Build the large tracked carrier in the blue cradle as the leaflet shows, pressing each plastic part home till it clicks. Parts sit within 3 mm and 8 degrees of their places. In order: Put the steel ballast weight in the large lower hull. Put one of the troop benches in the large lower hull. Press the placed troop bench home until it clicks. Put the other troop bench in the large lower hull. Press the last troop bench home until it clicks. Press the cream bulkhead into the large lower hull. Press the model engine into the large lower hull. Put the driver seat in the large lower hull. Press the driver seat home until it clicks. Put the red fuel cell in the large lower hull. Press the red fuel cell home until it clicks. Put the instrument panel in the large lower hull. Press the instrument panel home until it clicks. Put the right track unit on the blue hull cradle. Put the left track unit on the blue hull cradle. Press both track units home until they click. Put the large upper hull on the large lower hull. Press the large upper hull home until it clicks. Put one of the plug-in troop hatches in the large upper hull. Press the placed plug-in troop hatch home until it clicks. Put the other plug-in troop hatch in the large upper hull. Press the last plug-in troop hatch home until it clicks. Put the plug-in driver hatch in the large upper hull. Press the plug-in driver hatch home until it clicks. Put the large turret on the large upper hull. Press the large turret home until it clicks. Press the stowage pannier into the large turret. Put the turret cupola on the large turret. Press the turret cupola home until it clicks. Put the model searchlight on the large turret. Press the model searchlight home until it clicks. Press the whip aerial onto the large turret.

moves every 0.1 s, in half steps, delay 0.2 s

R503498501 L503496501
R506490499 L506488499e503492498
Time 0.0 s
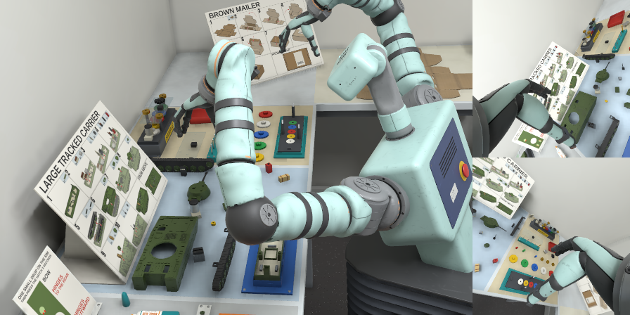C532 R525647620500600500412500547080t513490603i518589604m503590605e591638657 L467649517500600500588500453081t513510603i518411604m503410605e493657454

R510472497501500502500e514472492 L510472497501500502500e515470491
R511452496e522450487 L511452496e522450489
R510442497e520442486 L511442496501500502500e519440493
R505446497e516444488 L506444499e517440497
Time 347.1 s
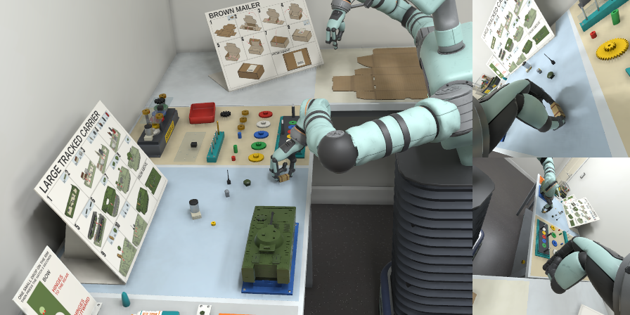C532 R560681711500600500436500423000t518537568i515540604m505536562e633674749 L510728593500600500592500540015t513480604i513442605m505463558e540672529

L502466499
L503444498
L502428496m500500498
L498414485
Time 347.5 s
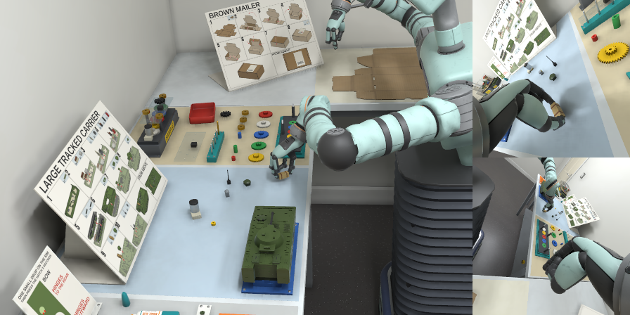C532 R560681711500600500436500423000t518537568i515540604m505536562e633674749 L510725594500600500592500540015t513480604i513442605m505463556e540669529

L499408470500504500500
L494426443500510500500
L490450417499514498500
L488474402499514498500e555512416
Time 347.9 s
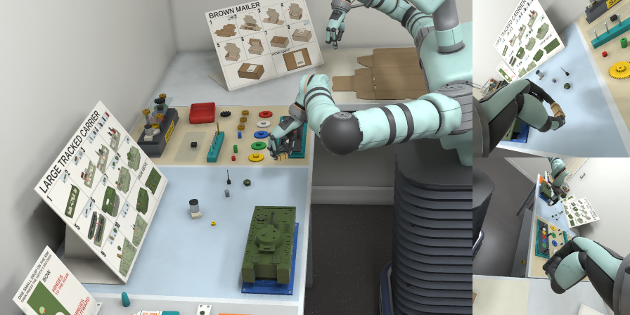C532 R560681712500600500436500423000t518537568i515540604m505536562e633674749 L509707591500600500592500539015t513480604i513442605m505463554e542658525

L486490399500516500500e566518412
L486498399498516501500
L488498398498516501500
L488498398500516500500
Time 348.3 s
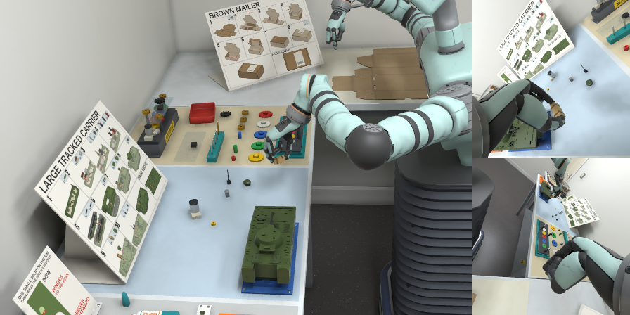C532 R560681711500600500436500423000t518537568i515540604m505536562e633674749 L507700574501600500596499530015t513480604i513442605m505463553e555658506

L488496398500516500500
L486498399498516501500
L486498399498518501500
L486498399500518500500
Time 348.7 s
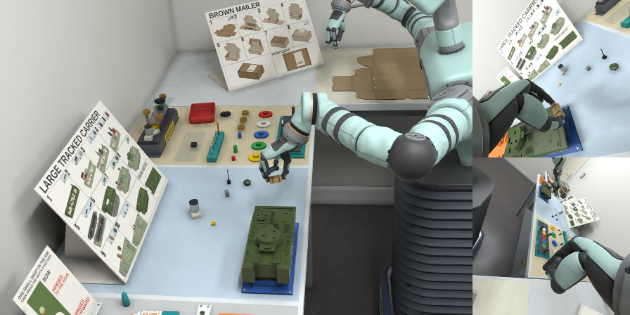C532 R560681711500600500436500423000t518537568i515540604m505536562e633674749 L504700551501600500598499518015t513480604i513442605m505463553e573655492

L487496400500516500500
L489496399498516501500
L489498399498516501500
L488498405500516500500
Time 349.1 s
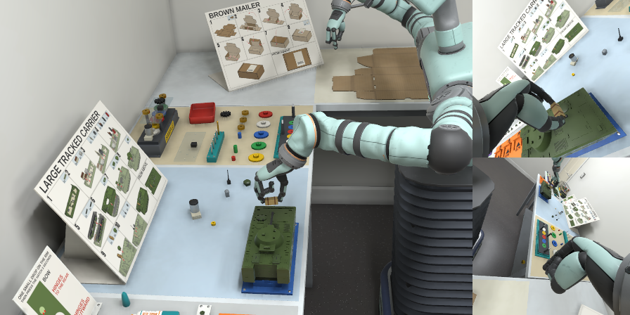C532 R560681711500600500436500423000t518537568i515540604m505536562e633674749 L500700526501600500600499503015t513480604i513442605m505463553e586648488

L488498414500516500500
L492502428498512501500
L494504443498510501500
L496508463
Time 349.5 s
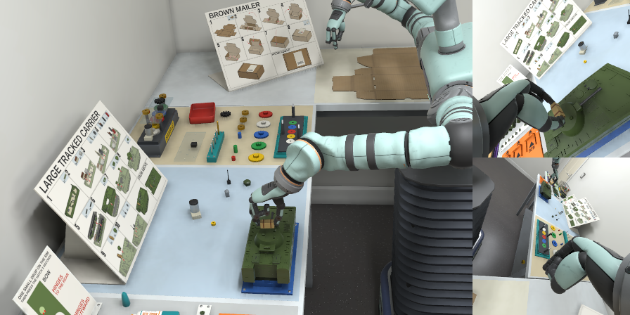C532 R560681711500600500436500423000t518537568i515540604m505536562e633674749 L497701505501600500600499491015t513480604i513442605m505463553e591646487

L500512481498504501500
L502510492
L502504499
L503500501
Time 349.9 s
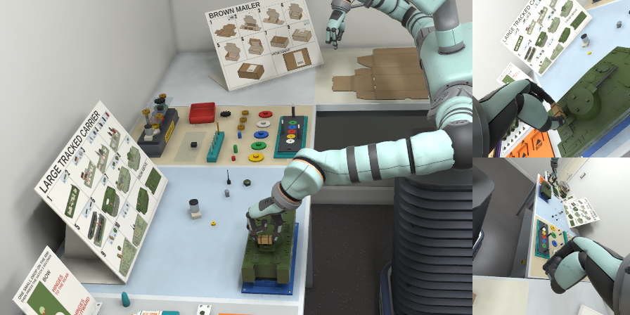C532 R560681711500600500436500423000t518537568i515540604m505536562e633674749 L496703496500600500599500486015t513480604i513442605m505463553e591647487

hold
hold
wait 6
L501498502
hold
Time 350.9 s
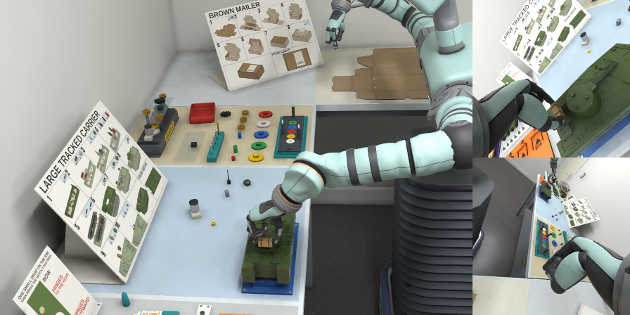C532 R560681711500600500436500423000t518537568i515540604m505536562e633674749 L496704496500600499599500486015t513480604i513442605m505463553e591647487

L503496501
hold
hold
L504500502502500499500
L508504505
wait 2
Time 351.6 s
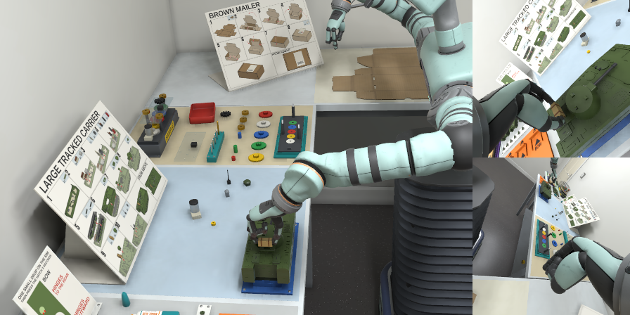C532 R560681711500600500436500423000t518537568i515540604m505536562e633674749 L496704496500600500599500486015t513480604i513442605m505463553e591647487

hold
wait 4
L503500501
L502504499
L500504500
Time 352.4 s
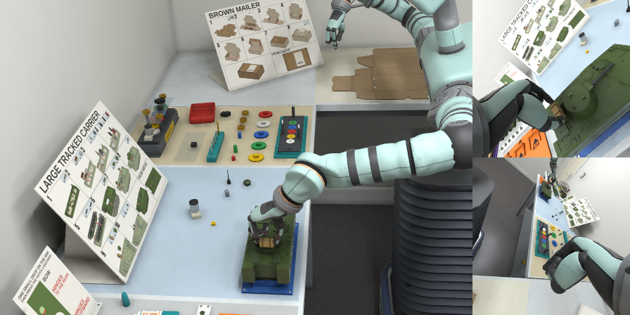C532 R560681711500600500436500423000t518537568i515540604m505536562e633674749 L496705497500600500599500486015t513480604i513442605m505463553e591647487

L503504501
L503502501
L502502499
hold
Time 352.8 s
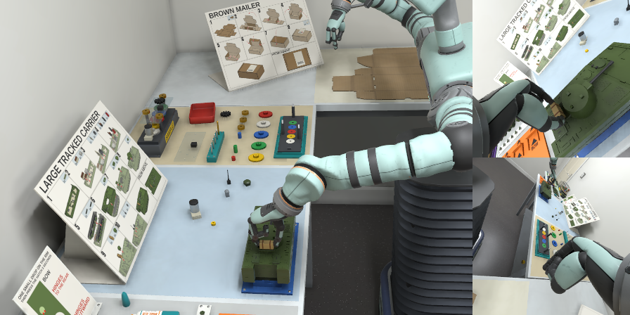C532 R560681711500600500436500423000t518537568i515540604m505536562e633674749 L496706497500600500599500486015t513480604i513442605m505463553e591647487

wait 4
Lt501482495i502516495m500500501
Lt502469488i504529488
L503504501t504461481i506537480
L503508501m500499499
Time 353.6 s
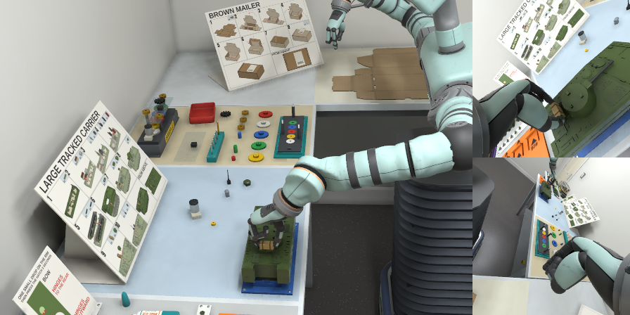C532 R560681711500600500436500423000t518537568i515540604m505536562e633674749 L496707497500600500599500486014t513479604i513442605m505463554e591647487

L503512501t506461481
L502514499
L500518500i506537480
L500520500
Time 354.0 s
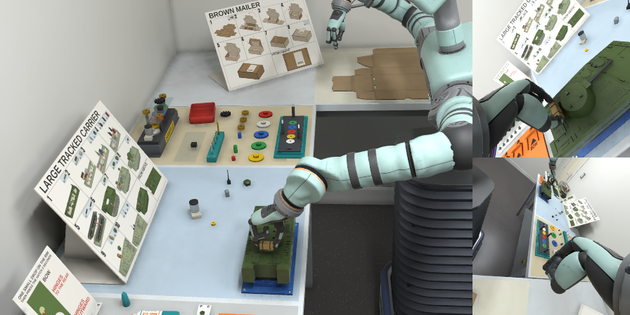C532 R561681711500600500436500423000t518537568i515540604m505536562e633674749 L496707497500600500599500486013t512478604i514443605m505462553e590647487

hold
hold
hold
L501506497
L502496499
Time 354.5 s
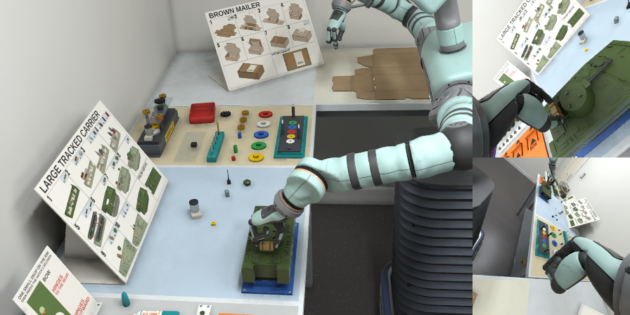C532 R561681712500600500436500423000t518537568i515540604m505536562e633674749 L496708497500600500599500486013t511478604i513443605m505462553e590648487

L502494499
L502492499
hold
hold
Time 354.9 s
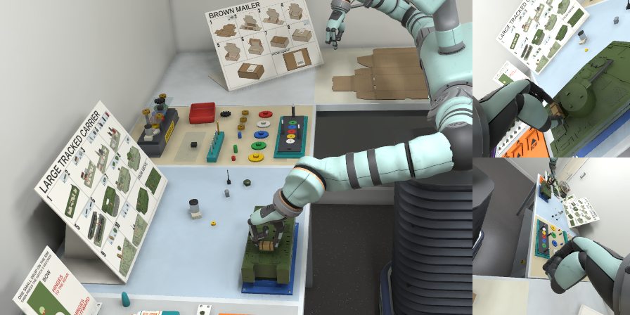C532 R560681711500600500436500423000t518537568i515540604m505536562e633674749 L496707497501600500599499486013t512479604i513443605m505462553e590647487

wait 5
L503496501
L503500501t504469487i505529487
Lt501489497i501511497
Lt500501500i500499500
Lt500501500i501499500
Lt501502500i501499500
Lt501502500i501499500
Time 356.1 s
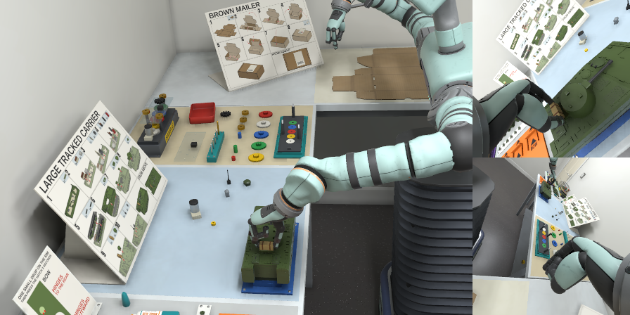C532 R560681711500600500436500423000t518537568i515540604m505536562e633674749 L496707497500600500599500486015t512479604i512442605m505462553e591647487

Lt501506500i500495500m500500501
Li500493500m500501504
Lt500503500i499495500m500502506
Li499499500m500501506
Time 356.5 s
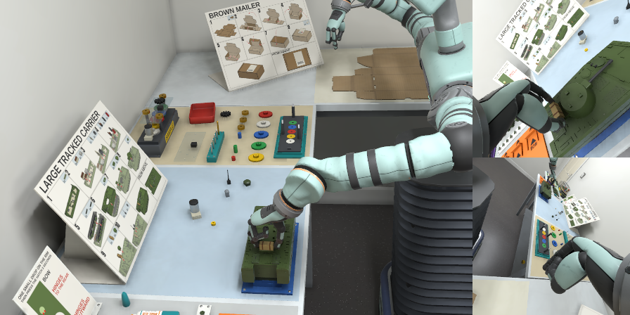C532 R560681711500600500436500423000t518537568i515540604m505536562e633674749 L496707497500600500599500486022t512484604i513438605m505462554e591647487

Lm500500505
Li500502500
Li500501500m500500502
hold
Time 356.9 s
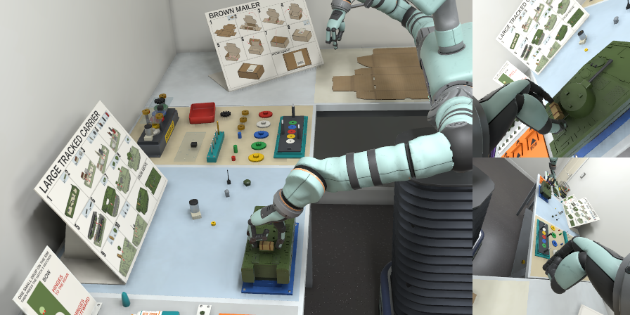C532 R560681711500600500436500423000t518537568i515540604m505536562e633674749 L496707497500600500599500486024t512486604i512435605m505463561e591647487

hold
L502490499
L502484499
L503482501
L503484501
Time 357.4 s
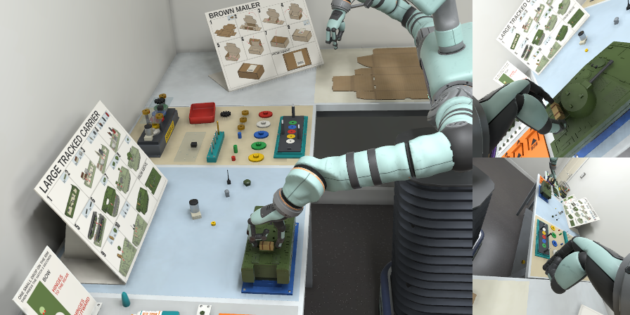C532 R560681711500600500436500423000t518537568i515540604m505536562e633674749 L496707497500600500599500486024t512486604i512436605m505464562e591647487

L503488501
Lt500499500
hold
hold
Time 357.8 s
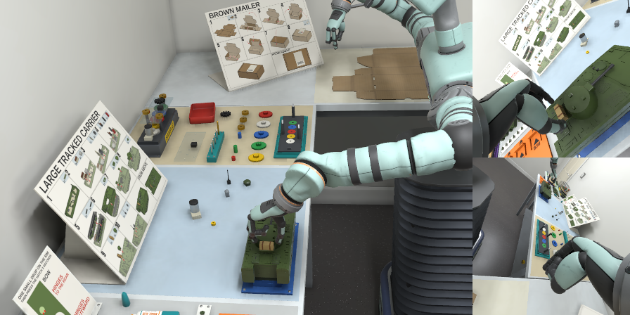C532 R560681711500600500436500423000t518537568i515540604m505536562e633674749 L496704497500600500599500486024t512486604i512436605m505464562e591647487

hold
L500488500
L500480500
L503478501
L504480500
L503486501
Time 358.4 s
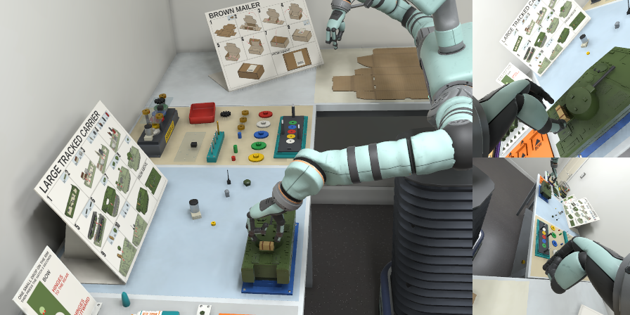C532 R560681711500600500436500423000t518537568i515540604m505536562e633674749 L496703497500600500599500486023t512485604i512436605m505464562e591646487

hold
hold
L502498499
hold
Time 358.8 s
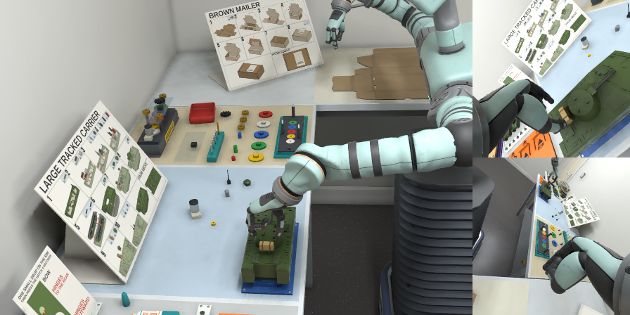C532 R560681711500600500436500423000t518537568i515540604m505536562e633674749 L496700497500600500599500486023t512485604i512436605m505464562e592646487

Lt500503501i501496501m500500504
Lt500510501i502488501m499496519
Lt500519500i504481500m498476537
Lt500521498i504481498m499456537
Lt500516498i502487498m499456523
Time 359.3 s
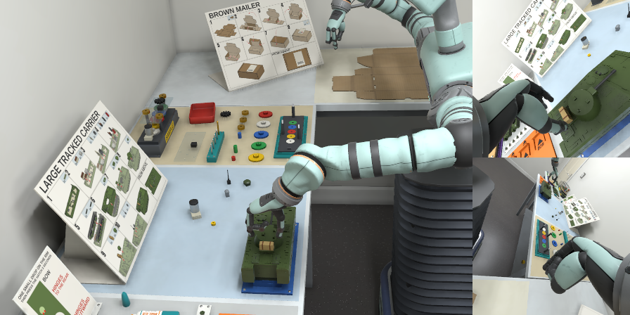C532 R560681711500600500436500423000t518537568i515540604m505536562e633674749 L496700497500600500599500486033t512491605i514428606m504463574e591646487

Li502493499m500467507
Lm500483500
hold
Lm500497500
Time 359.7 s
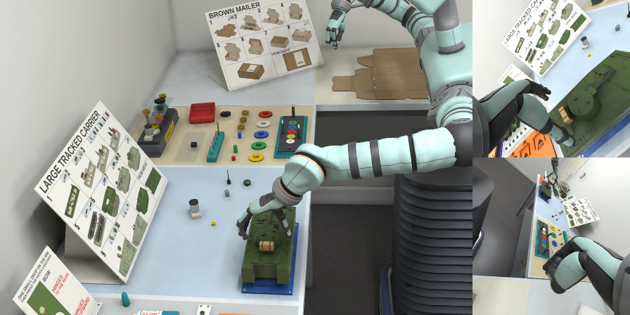C532 R560681711500600500436500423000t518537568i515540604m505536562e633674749 L496700497500600500599500486081t512510603i517411604m503415606e591646487

L502496503500502500500t500498501i500503501m500504500
L500496516500510500500t500492501i500508501m500510500
L498498532500518500500t500489501i500512500m500512500
L496498551500528500500t501488501m500512500
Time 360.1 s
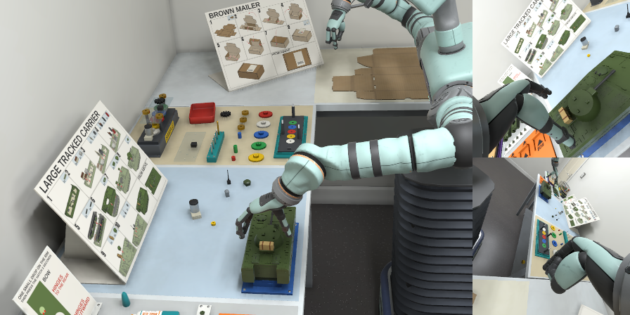C532 R560681711500600500436500423000t518537568i515540604m505536562e633674749 L496700497500600500599500485081t512510603i518413605m504411605e591646487

L493496571500538500500i500505498m500512500
L492496588500546500500t500494499i500506499m500512500
L491498598500552500500t500497498i500511500m500512500e451528511
L490496601501554502500t500493499i500512500m500505500
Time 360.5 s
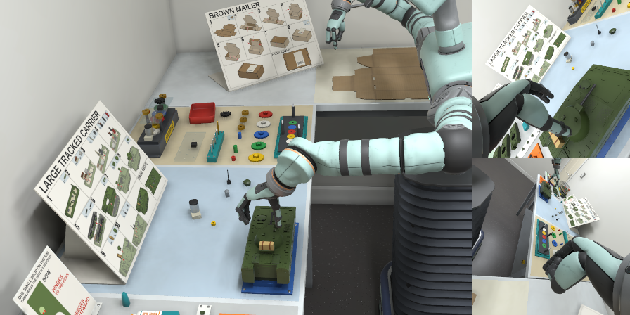C532 R560681711500600500436500423000t518537568i515540604m505536562e633674749 L495700508501600500594499465058t513497606i518425605m504426605e588649487

L489496602501554502500t500490500i500505500m500504500
L489498602502556499500t500499500m500501500
L490498601502556499500t500490499i500507499m500506499
L490498601500554500500t500499500i500502500m500501500
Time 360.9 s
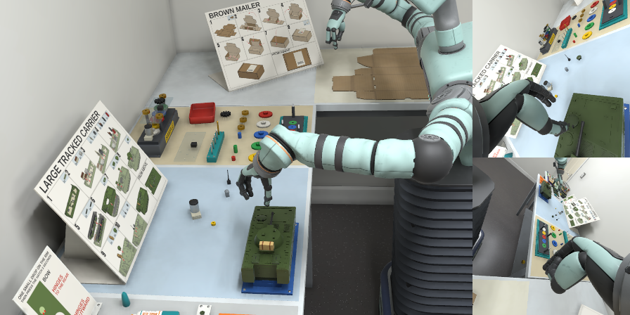C532 R560681711500600500436500423000t518537568i515540604m505536562e633674749 L492700533500600499569499427040t513489605i518436605m504436605e577655490

L491496603501554502500t500495500
L490496601501554502500t501487498i500507499m500503499e424524564
L490496601500554500500t500498500i500499500m500499500e426518574
L489496602500554500500e425518586
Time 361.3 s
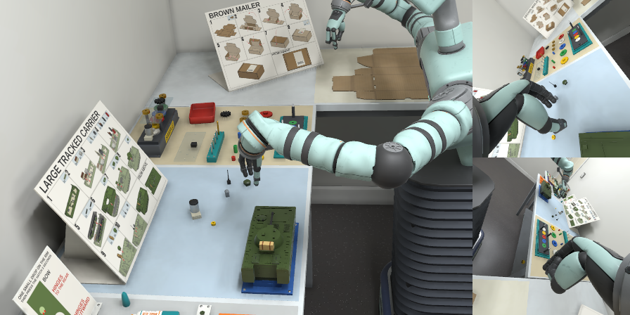C532 R560681711500600500436500423000t518537568i515540604m505536562e633674749 L489700556500600500532500405033t513485604i518439605m504439605e561663499

L489500602500552500500e430516597
L491510598500552500500e438516604
L493522590501550502500e448518605
L495546566501536502500e467528582
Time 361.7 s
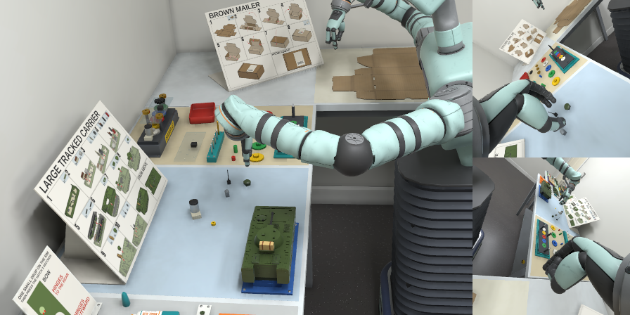C532 R560681711500600500436500423000t518537568i515540604m505536562e633674749 L486700578500600499491499400032t513483604i518438605m504438605e545667517

L497564539500520500500e483536554
L499566514500508500500e494536529
L503558501501502502500
L502540496
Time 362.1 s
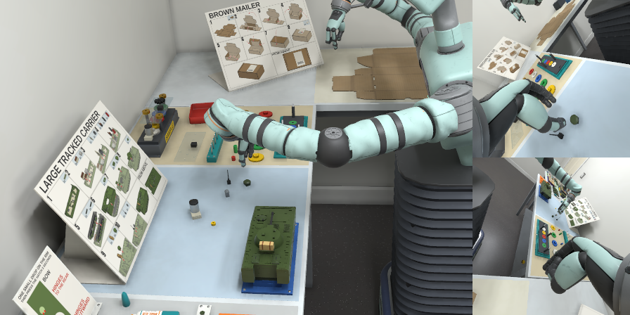C532 R560681712500600500436500423000t518537568i515540604m505536562e633674749 L485712591501600500468500405032t513483604i518438605m504438605e538672535

L503526498
L502514499
L502508499
hold
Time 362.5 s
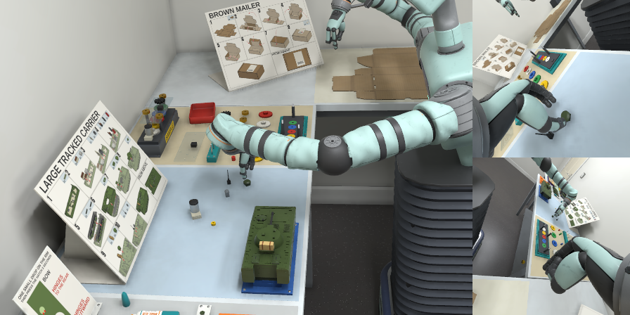C532 R560681711500600500436500423000t518537568i515540604m505536562e633674749 L485721591500600500468500405032t513483604i518438605m504438605e538678535

hold
L502496496
hold
hold
hold
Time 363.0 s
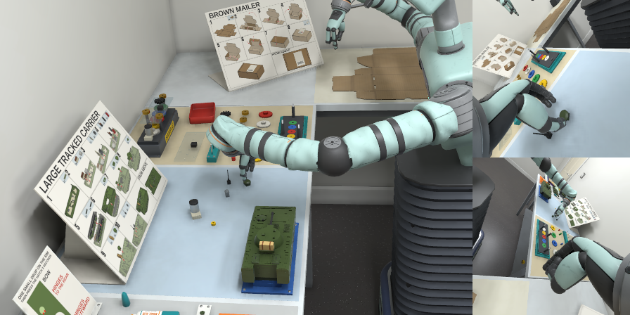C532 R560681711500600500436500423000t518537568i515540604m505536562e633674749 L485722591500600500468500405032t513483604i518438605m504438605e538678536

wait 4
L502496496
hold
hold
hold
L502510496500498500500
L504522495
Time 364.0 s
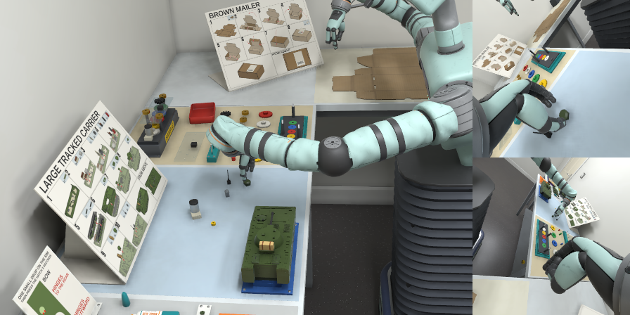C532 R560681711500600500436500423000t518537568i515540604m505536562e633674749 L485722591500600500468500405032t513483604i518438605m504438605e538678535

L502522496500498500500
L501518497
L503512498
L503508498
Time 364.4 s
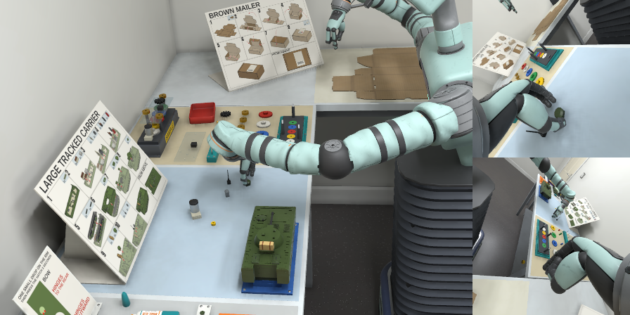C532 R560681711500600500436500423000t518537568i515540604m505536562e633674749 L485726591500600500469500405032t513483604i518438605m504438605e539681535

hold
hold
Lt500498500i500502500m500502500
Lt500495500i500504500m500504500
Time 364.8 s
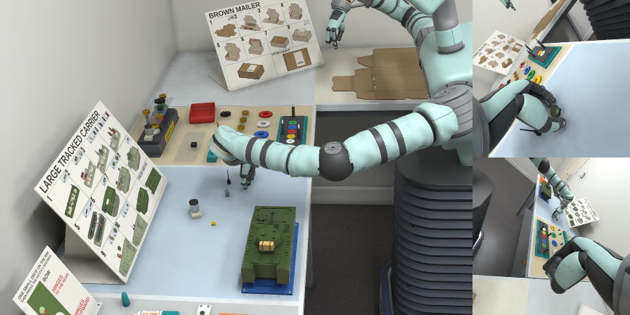C532 R560681711500600500436500423000t518537568i515540604m505536562e633674749 L485728590500600500469500405032t513483604i518438605m504438605e539682535

Lm500504500
Lt500496500i500504500m500504500
Lt500496500i500504500m500504500
Lt500496500i500504500m500504500
Lt500496500i500504500m500504500
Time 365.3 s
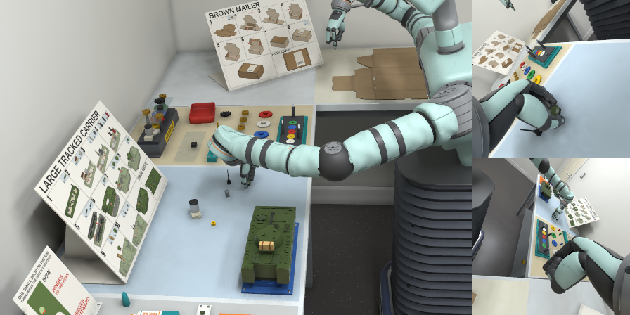C532 R560681711500600500436500423000t518537568i515540604m505536562e633674749 L485728590500600500469500405023t513478604i518443605m504443605e539682535

Lt500496500i500504500m500504500
Lt500501500i500504500m500499500
Lt500499500i500499500m500501500
Lt500494498i500502499m500502499
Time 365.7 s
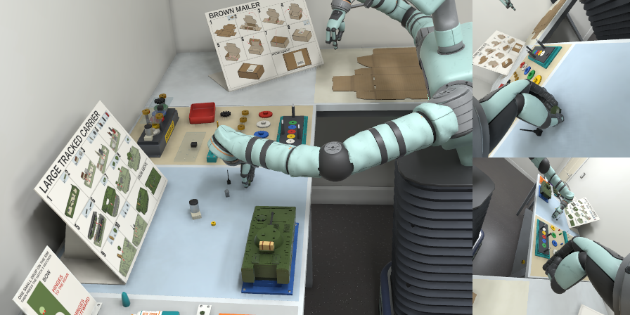C532 R560681711500600500436500423000t518537568i515540604m505536562e633674749 L485728590500600500469500405016t513475605i518447605m504446605e539682535

Lt500491498i500503499m500503499
Lt500494498i500503499m500502499
Lt500495499
Lm500503499
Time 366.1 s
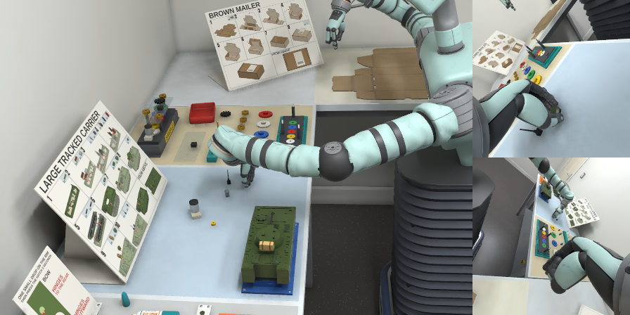C532 R560681711500600500436500423000t518537568i515540604m505536562e633674749 L485728590500600500469500405015t513474604i518447605m504446605e539682535

hold
hold
L502482499
L502464499
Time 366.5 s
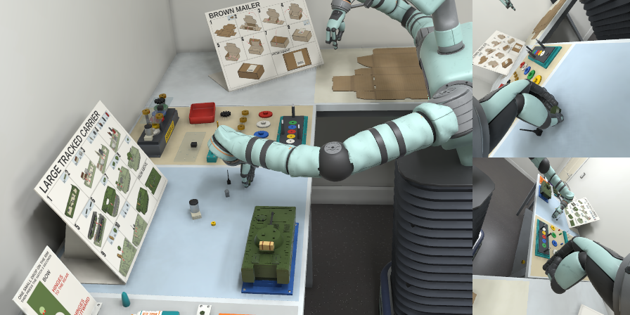C532 R560681711500600500436500423000t518537568i515540604m505536562e633674749 L485728590500600500469500405015t513475604i518447605m503446605e539682535

L503444498
L504428495t500494498
L505414488500496500500
L505410476502492499500i500503499
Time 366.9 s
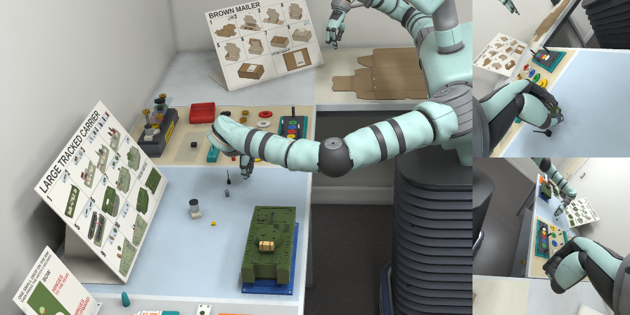C532 R560681711500600500436500423000t518537568i515540604m505536562e633674749 L485719590500600500469500405015t513475604i518447605m503446605e539679535

L508424451502484499500e512458458
L512444426500478500500t500493498i499504499
L515468407500472500500m500503499
L515488400500468500500
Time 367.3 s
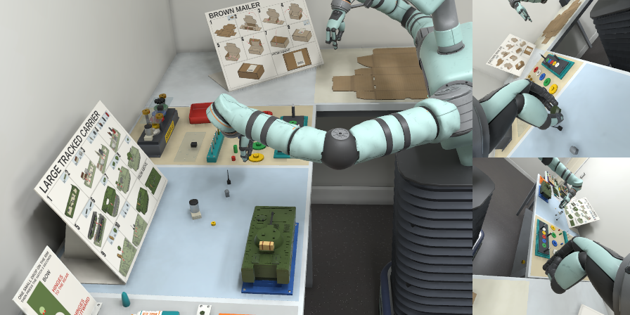C532 R560681712500600500436500423000t518537568i515540604m505536562e633674749 L486702583500600500478500402015t513474604i518447605m503446605e540669528

L515496400500468500500i500504499
L515498400502468499500
L515498400501468497500
L515498400499468498500
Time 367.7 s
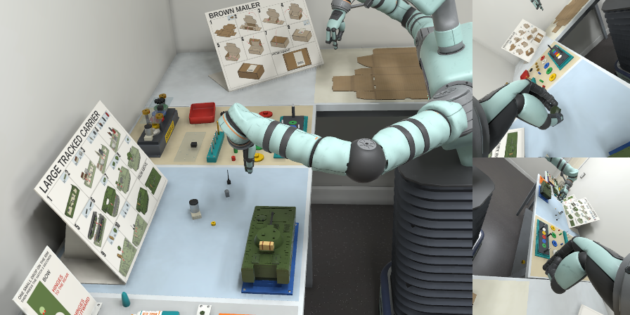C532 R560681711500600500436500423000t518537568i515540604m505536562e633674749 L489700561499600500502500400015t513474604i517447605m503446605e550666510

L514498401500468500500
L515498400500470500500e549476461
L516496402500470500500
L515496403498468501500
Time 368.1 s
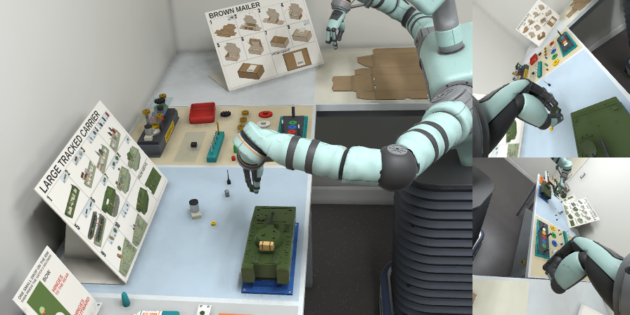C532 R560681711500600500436500423000t518537568i515540604m505536562e633674749 L491700542500600500524500403015t513474604i518447605m503446605e563664498

L513498408497470499500
L513500416499472498500
L511500428500476500500
L510500443500482500500
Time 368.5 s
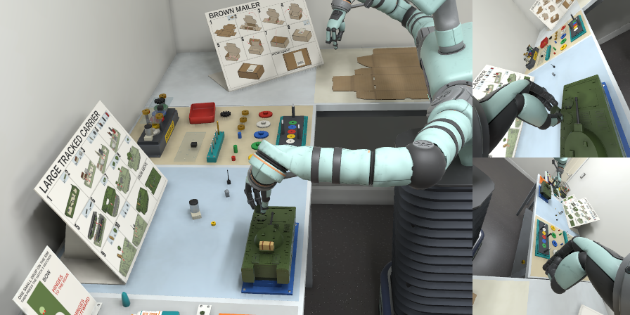C532 R560681711500600500436500423000t518537568i515540604m505536562e633674749 L494700519500600500548500412015t513474604i518447605m503446605e574659491

L508504463500488500500
L506506478498492501500
L504506491
L502504496
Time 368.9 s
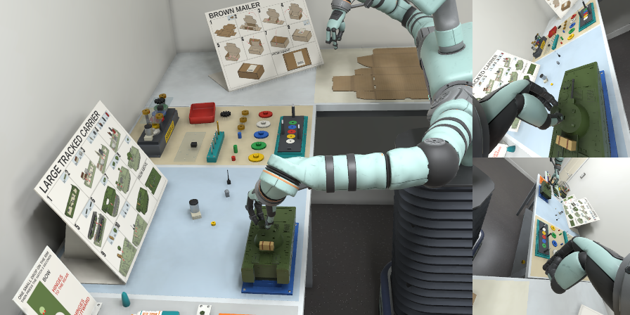C532 R560681711500600500436500423000t518537568i515540604m505536562e633674749 L496701507500600500559500419015t513474604i518447605m503446605e580656488

hold
hold
hold
hold
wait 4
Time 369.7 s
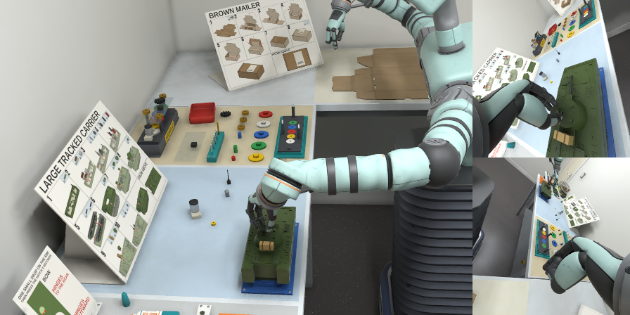C532 R560681711500600500436500423000t518537568i515540604m505536562e633674749 L496702506500600500559500419015t513474604i518447605m503446605e580656488

hold
L502498503
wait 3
L503500501
L503504501503502501500
hold
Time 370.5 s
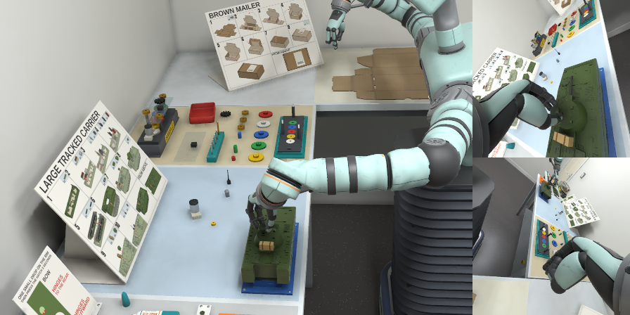C532 R560681711500600500436500423000t518537568i515540604m505536562e633674749 L496703507500600500559500419015t513474604i518447605m503446605e580656488

L503498501501500502500
hold
hold
hold
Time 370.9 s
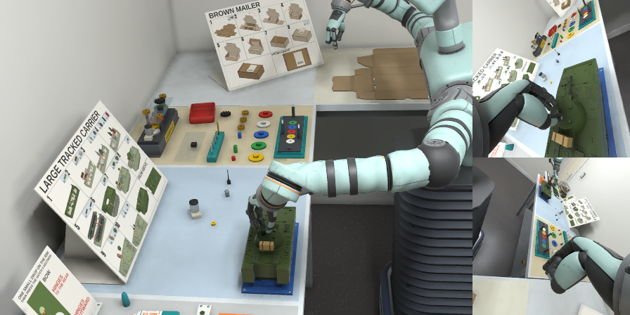C532 R560681711500600500436500423000t518537568i515540604m505536562e633674749 L496704507499600501559501419015t513474604i518447605m503446605e580657488

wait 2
L502500499
L502502499
L502504499
L502504499
